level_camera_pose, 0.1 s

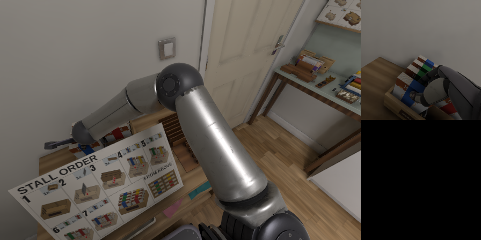R -364 476 298, -37 92 -15, -37 0 93, 12, tips 13 22 104, 13 55 105, 6 37 53, -8 35 48. Base. Head -29 49. Camera 649, 0 75 66, 100 0 0
R409619325463592485463500593012t500500500i500500500m500500500r500500500 B500500500 E500500

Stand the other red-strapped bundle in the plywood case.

R409619324463592485463500593012t500501500i500501500r500499500
